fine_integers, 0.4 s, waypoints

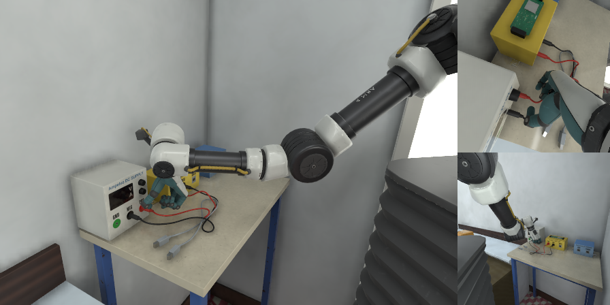R 564 -422 44, 49 8 -87, -64 -64 -42, 26, tips 16 18 106, 16 76 107, 6 43 74, -10 40 65, -22 39 59. Camera 545 251 442, -24 -91 -33, -97 24 4
56398,-42155,4415,-25387,11461,-6198,2644,1618,1808,10648,1619,7566,10741,601,4338,7368,-977,3987,6546,-2158,3914,5897

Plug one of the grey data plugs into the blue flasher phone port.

53661,-38193,7451,-28779,6087,-4998,2492,1605,1846,10620,1652,7462,10780,580,4330,7381,-985,3994,6554,-2112,3971,5866
